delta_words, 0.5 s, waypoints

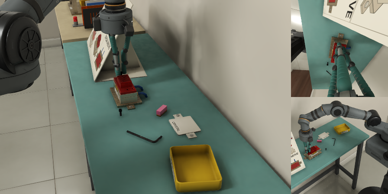R -97 477 1036, 0 100 -1, 32 1 95, 12. Base. Camera 550, -1 49 87, 100 2 0

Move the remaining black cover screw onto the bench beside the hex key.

R right 32 up 40 near 84 cw 12 close 12 B500500500
